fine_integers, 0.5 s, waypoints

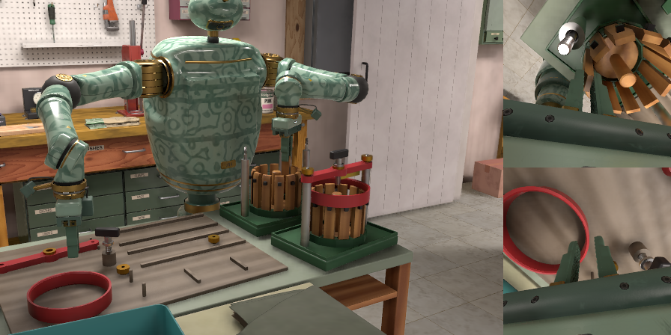R 438 -631 92, -1 -1 -100, -90 44 0, 22. L 358 61 174, -1 0 -100, 41 -91 0, 11. Base. Camera 1511 -1031 570, -74 62 -26, 64 77 1
43820,-63143,9180,16533,-26587,58,2191,35776,6122,17416,-30724,-6517,89,1088,0,0,0

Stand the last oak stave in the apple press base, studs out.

43822,-63129,9187,16535,-26588,55,2191,35762,6035,16035,-30636,-6498,85,0,-2,-10,-3
